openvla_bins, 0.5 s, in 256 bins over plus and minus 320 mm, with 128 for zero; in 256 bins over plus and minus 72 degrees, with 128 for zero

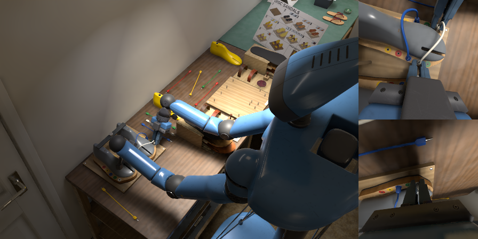R -119 111 1794, -28 89 37, 80 43 -42, 11. L -211 173 1740, 25 30 92, 84 40 -36, 11. Base. Camera 2285, 0 -67 -75

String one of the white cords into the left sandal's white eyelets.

128 124 124 128 127 129 0 128 124 124 129 128 128 0 128 128 128
